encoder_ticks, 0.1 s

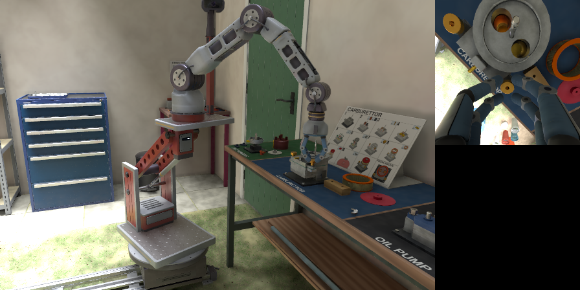R joints -17 51 90 0 38 -18, 814 179 115, 1 0 -100, 82 57 1, 13, tips 18 -15 147, 18 15 147, -18 14 147, -18 -15 147. Torso joints 520. Base. Camera 1515 -885 473, -75 62 -25, 63 77 1
1858,2630,3075,2048,2483,1845,13,18,-15,147,18,15,147,-18,14,147,-18,-15,147,520,0,0,2048

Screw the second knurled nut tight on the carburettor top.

1857,2632,3071,2044,2489,1491,13,18,-15,147,18,14,146,-18,14,147,-18,-15,147,520,0,0,2048
